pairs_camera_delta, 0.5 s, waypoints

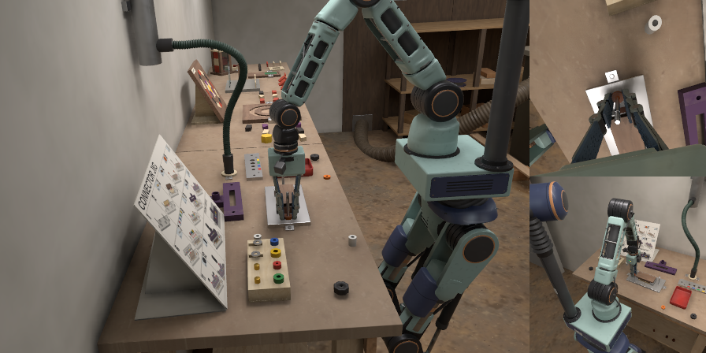R 65 97 1289, 5 91 40, -100 6 -1, 22. Base. Camera 1503, -5 -91 -40

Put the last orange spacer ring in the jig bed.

position x=+1 y=-3 z=-1 grip=+10
